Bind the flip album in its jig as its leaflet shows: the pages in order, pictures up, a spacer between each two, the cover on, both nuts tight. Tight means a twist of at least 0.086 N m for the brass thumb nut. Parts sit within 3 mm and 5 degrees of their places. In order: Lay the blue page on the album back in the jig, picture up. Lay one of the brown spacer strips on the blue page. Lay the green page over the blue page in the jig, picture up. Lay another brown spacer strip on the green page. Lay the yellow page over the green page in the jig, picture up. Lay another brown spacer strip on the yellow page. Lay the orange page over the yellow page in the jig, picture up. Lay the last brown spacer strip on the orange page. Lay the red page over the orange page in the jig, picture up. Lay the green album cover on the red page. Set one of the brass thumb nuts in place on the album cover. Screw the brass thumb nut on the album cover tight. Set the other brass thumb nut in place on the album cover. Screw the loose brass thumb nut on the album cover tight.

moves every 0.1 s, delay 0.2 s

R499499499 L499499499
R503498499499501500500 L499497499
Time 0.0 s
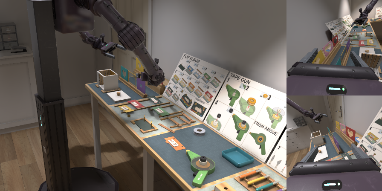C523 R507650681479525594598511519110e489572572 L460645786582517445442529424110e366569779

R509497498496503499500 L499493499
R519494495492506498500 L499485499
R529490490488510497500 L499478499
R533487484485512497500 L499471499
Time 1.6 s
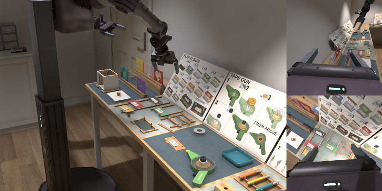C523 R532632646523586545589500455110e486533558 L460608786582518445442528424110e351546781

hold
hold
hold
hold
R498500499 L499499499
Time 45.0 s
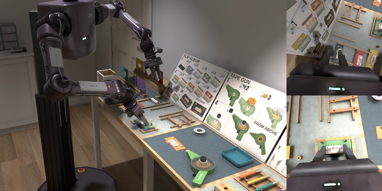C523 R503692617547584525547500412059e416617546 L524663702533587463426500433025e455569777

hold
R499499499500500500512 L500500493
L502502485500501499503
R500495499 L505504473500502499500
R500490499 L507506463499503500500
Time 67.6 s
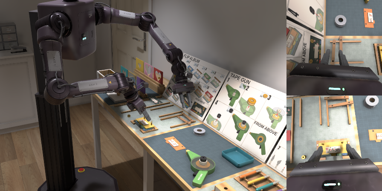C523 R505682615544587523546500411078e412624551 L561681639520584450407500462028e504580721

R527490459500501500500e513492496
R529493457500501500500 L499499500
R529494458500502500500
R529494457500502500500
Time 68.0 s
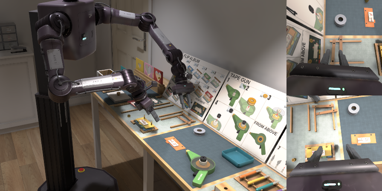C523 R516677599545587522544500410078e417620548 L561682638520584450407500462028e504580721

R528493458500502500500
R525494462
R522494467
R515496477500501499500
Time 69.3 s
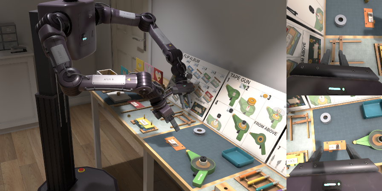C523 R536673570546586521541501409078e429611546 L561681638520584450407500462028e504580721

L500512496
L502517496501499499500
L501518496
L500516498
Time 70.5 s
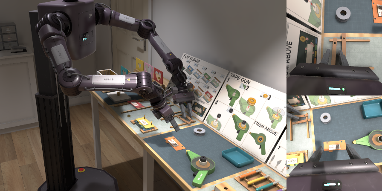C523 R536673570546586521541500409078e429611546 L562694636521584451408500461028e504589714

hold
hold
hold
hold
L499498501
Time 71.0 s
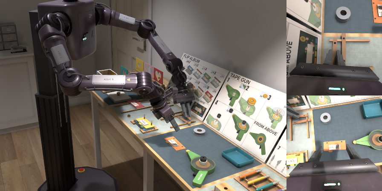C523 R536673570546586521541500409078e429611546 L562694636521584451408500461014e504589713

L499495501500500500497
L499489501
L499484501
L498480500
L498479500
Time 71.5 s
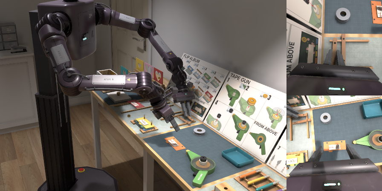C523 R536673570546586521541500409078e429611546 L562692636521584451408500461013e504587715

L499483501
L499489500
hold
L499498501
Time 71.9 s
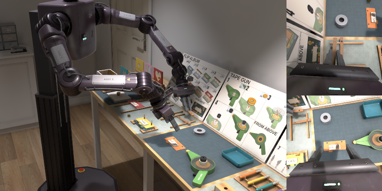C523 R536673570546586521541500409078e429611546 L562684636521584451408500461013e505582718

L499499501
hold
hold
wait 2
L499499501
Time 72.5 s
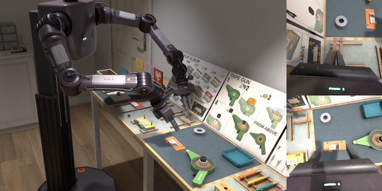C523 R536673570546586521541500409078e429611546 L562682636521584451408500461013e505582718

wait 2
L495496500
L489493497
L479490493
L470490491500499500500
L462493488500498500500
L456496485500498500500e500499501
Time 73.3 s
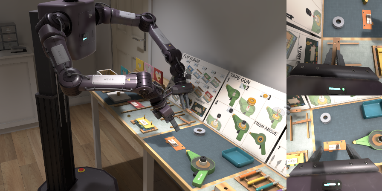C523 R536673570546586521541500409078e429611546 L557680634521584450408500462013e505580721

L454498484500498500500e501499497
L453499484500498500500e501503494
L452500484
L453499484500498501500
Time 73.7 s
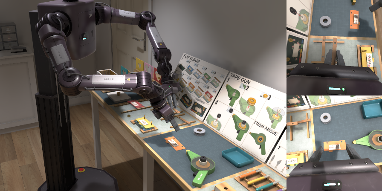C523 R536673570546586521541500409078e429611546 L539678628523584451409501459013e504578723

L454500484
L456501485500498500500
L462505487
L471507490500499500500
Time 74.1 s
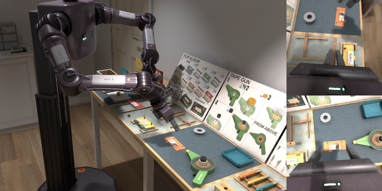C523 R536673570546586521541500409078e429611546 L519678621523585452410500456013e504581720

L482509495
L491509498
L497506501
L499503501
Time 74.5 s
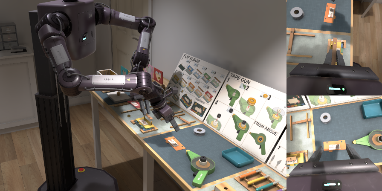C523 R536673570546586521541501409078e429611546 L506681616524585453411500454013e504586715

hold
hold
hold
hold
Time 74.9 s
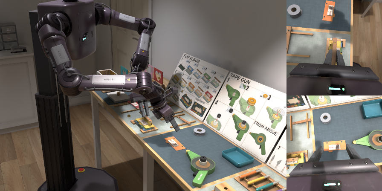C523 R536673570546586521541501409078e429611546 L505683616524585453411500454013e504587715

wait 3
L501499502500499500500
L503500503
L505501504
L506502505500500499500
L505502505
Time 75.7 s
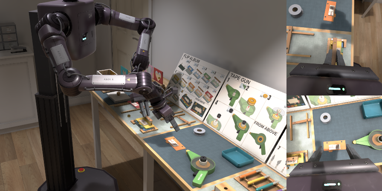C523 R536673570546586521541501409078e429611546 L506683616525585453411500454013e504587715

L503503504500499500500
L501505502
L499506501
L499508501
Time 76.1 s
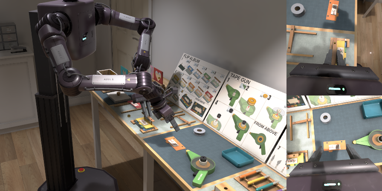C523 R536673570546586521541500409078e429611546 L509685618526585453412501453013e504587716

L499509500
L499507500
L499505501
hold
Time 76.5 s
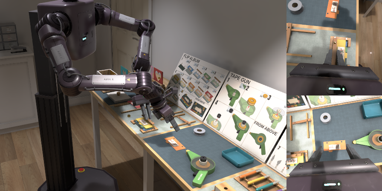C523 R536673570546586521541500409078e429611546 L508689618525585453412501453013e503589715

L499500501
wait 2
R499504501 L499499501500500500512
R499509501500500499500
R499514501501500498500 L500495501
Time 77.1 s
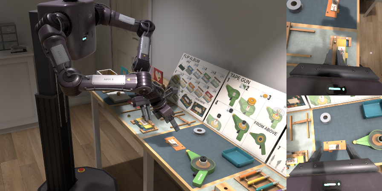C523 R536673570546586521541500409078e429611546 L509690618525585453412501453013e503590715

R499517501501500498500 L501489501
R499516501500500498500 L504481502
R499511501500500498500 L510475504500500500505e504483506
R499506501 L522476507499500500500
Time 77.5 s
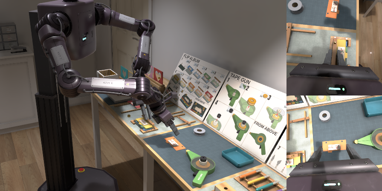C523 R536679570547585522541501409078e428613547 L509688618525585453412501453023e503589715

R499503501 L533480510499501499500
L543485514498501499500
L549489515
L551491515498501499500
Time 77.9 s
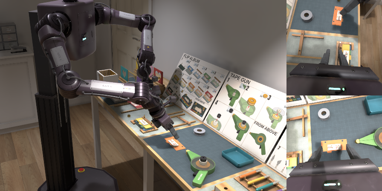C523 R536683570549584522541500409078e427614548 L518678620526584453412501453028e504582720

L550491514498501499500
L546492514498500499500
L540493512498500499500
L528495509
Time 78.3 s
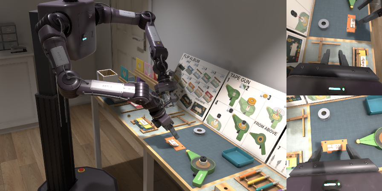C523 R536683571549585522541500409078e427614548 L541674627526583450411500455028e504578725

L516496505
L506498502
L501499501
hold
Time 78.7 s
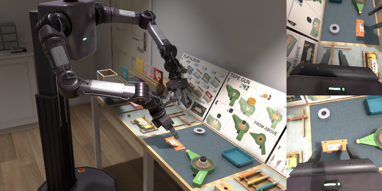C523 R536683571549585522541500409078e427614548 L554672630526581448411500455028e504577725

hold
R500502502
R502507503
R504512504
R505516504
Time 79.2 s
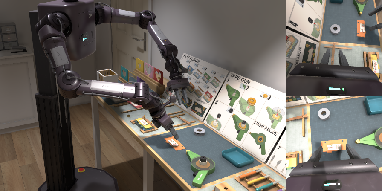C523 R536683571549585522541500409078e427615548 L555672631526581448411500455028e504577724

R504517503
R502517502
R500513501
R499508501
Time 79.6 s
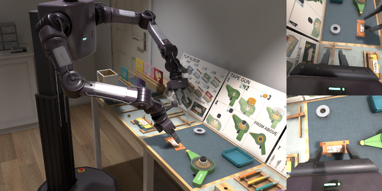C523 R538689572549585522541500409078e430616551 L555672631526582448411500455028e504577724

R498504500500501500500
R498502500
hold
hold
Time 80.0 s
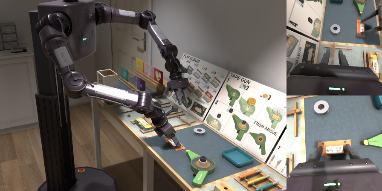C523 R539695572549585522541500409078e431617553 L555672631526581448411500455028e504577724

R499499501500500500479
hold
hold
hold
hold
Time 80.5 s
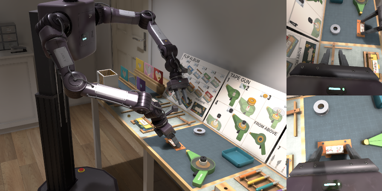C523 R539695572549585522540500409073e431617553 L555672631526581448411500455028e504577724

hold
R499499500500500500497
R499498500
R499495500
R499489500
R499484500e500499500
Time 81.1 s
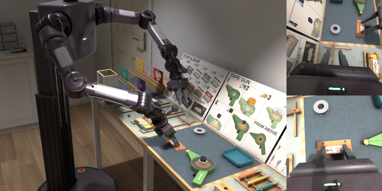C523 R539695572549585522541500409059e431617553 L555672631526581448411500455028e504577724

R498480501
R498480501
R500483500
R499489501
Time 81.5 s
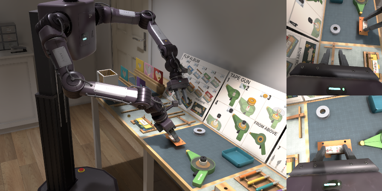C523 R539688572549585522540500409059e430616552 L555672631526581448411500455028e504577724

R499494501
hold
hold
hold
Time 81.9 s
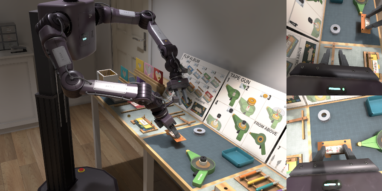C523 R539684572549585522540500409059e430615550 L555672631526582448411500455028e504577724

R496496503
R492492507
R486488514
R481486521
R475488527500499500500
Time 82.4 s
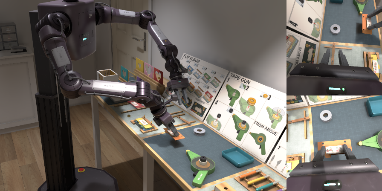C523 R537682574549585522540500409059e429615549 L555672630526582448411500455028e504577724

R471492533500498500500
R468496536
R467499536500499500500
R467500536500498500500e484509504
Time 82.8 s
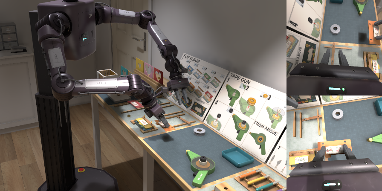C523 R526677587548585522542500409059e421617547 L555672631526581448411500455028e504577724

R467500536
R468500536500499500500
R469501534500498500500
R474504529
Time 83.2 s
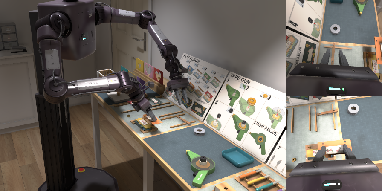C523 R511678603548585523543500410059e412620548 L555672631526581448411500455028e504577724

R480508522
R488509513
R494508506
R497506502
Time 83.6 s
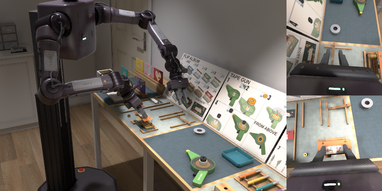C523 R501680615548585524545500411059e407623549 L555672631526581448411500455028e504577724

R499503501
hold
hold
R499499500
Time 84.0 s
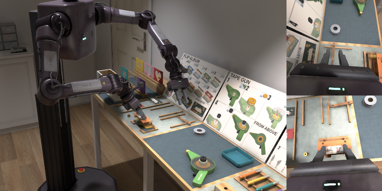C523 R500683616548585524545500411059e406623549 L555672631526582448411500455028e504577724

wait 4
R501500501
R503500502500499500500
R505501503
R506502504
R504503504
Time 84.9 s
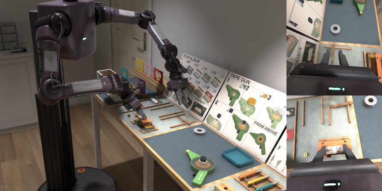C523 R501683616547585524546500411059e407624550 L555672631526581448411500455028e504577724

R502503502
R500505500
R499507500
R499508500
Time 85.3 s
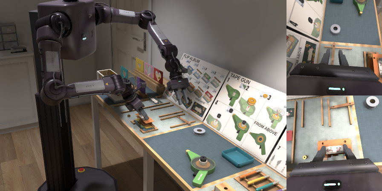C523 R503684617547585524546500411059e409624551 L555672631526581448411500455028e504577724

R499508500
R499507500
R499505500
hold
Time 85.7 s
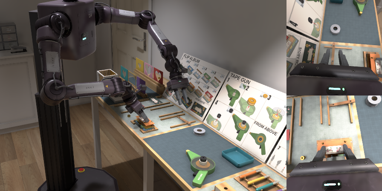C523 R503688617547585524546500411059e409625552 L555672631526581448411500455028e504577724

hold
hold
R499500500500500500512 L499503500499500499500
R499499500 L499509500498500499500
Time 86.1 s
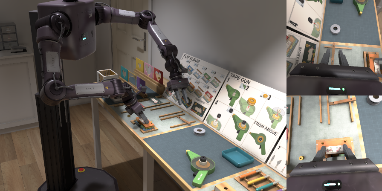C523 R503689617547585525546500411059e409625552 L555672631526581448411500455028e504577724

R499495501 L499514501498500499500
R500489499 L499517501498500499500
R500482492499499500500 L498515500498500499500
R500477483498499499500e499494493 L498512500
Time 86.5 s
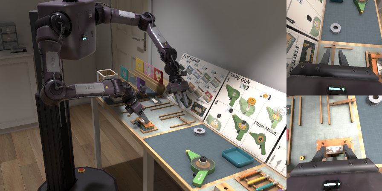C523 R503688617547585525546500411070e409625552 L555677631527580446411500455028e504580724

R500476470497499498500 L499507500
R500477460496499498500 L499503500
R500479454496499499500
R498482451496499499500
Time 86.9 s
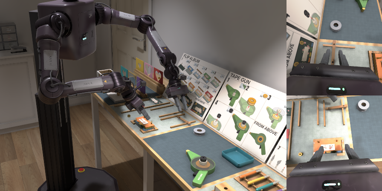C523 R504680610548585523547497412071e407621548 L555682631528579445411500455028e503584723

R495482450496500499500
R493480451496500500500
R490478453496501500500
R488477453497502500500
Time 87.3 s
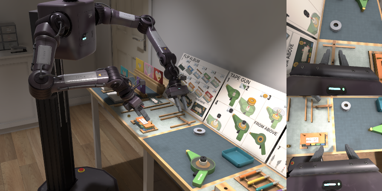C523 R503671588550585518548491413071e402611538 L555682631528579445411500455028e503584723

R485475455497503501500
R483474456498504502500
R481473458499505502500
R478472459499506501500
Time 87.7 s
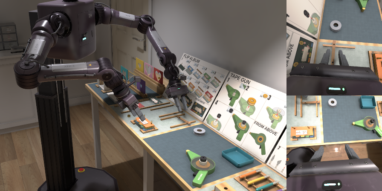C523 R497659564549586512545486412071e394597530 L555682630528579445411500455028e503584723

R474472462499507501500
R472471465500508502500
R470470468501508501500
R467470469502509501500e477423514
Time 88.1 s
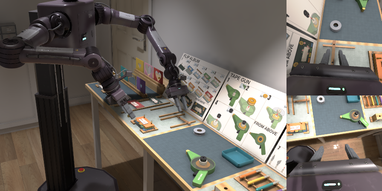C523 R487647546548587506536487408071e383577525 L555682630528579445411500455028e503584723

R463470472503510501500e475434523
R461470476504511500500
R460473480506512499500
R461478484506511499500
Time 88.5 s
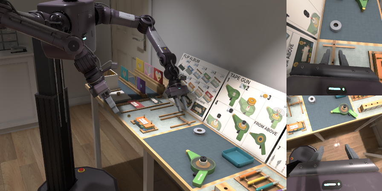C523 R472634533548588503522491403071e372544532 L555682631528579445411500455028e503584723

R469490490505509499500
R479503495504507499500
R489517497
R496526499
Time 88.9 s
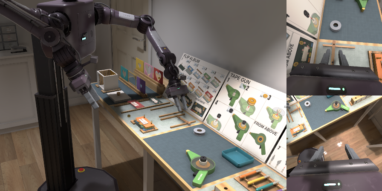C523 R457627527550587502506499400071e360530546 L554682631528579445411500455028e503584723

R499530501
R499530501 L499499501
R498529502
R498529502
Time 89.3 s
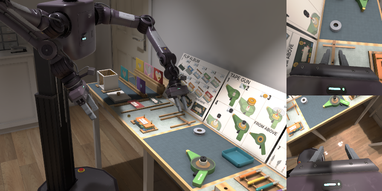C523 R456639526550587503505500400071e361533543 L555682630528579445411500455028e503584723

R499530501
R499530501
R499528501
R499524501
